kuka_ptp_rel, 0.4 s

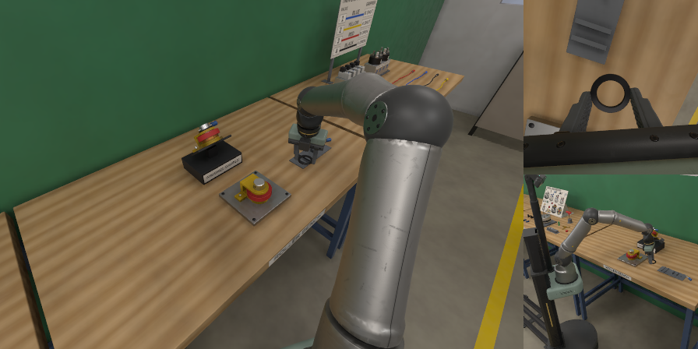R joints 38 32 30 88 -24 56 37, 602 -187 84, 14 -11 -98, -61 -79 0, 49. Torso joints 455. Base. Head -15 42. Camera 13 128 593, 72 -20 -67, -26 -96 0

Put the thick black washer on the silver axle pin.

PTP_REL {A1 -1.60, A2 -8.09, A3 5.10, A4 10.25, A5 1.76, A6 -1.86, A7 1.84}
GRIP(39.4)
